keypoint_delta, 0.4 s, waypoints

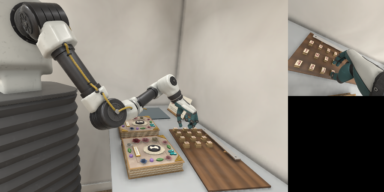R 216 292 681, -1 100 0, 99 1 -11, 27, tips 15 26 124, 24 67 125, 6 68 125, -10 40 66, -22 39 59. Base. Camera 398, 1 23 97, 100 -5 0

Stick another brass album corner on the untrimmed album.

R539493615502500482499499517t500500500i500500500m500501500r500500500l500500500 B500500500
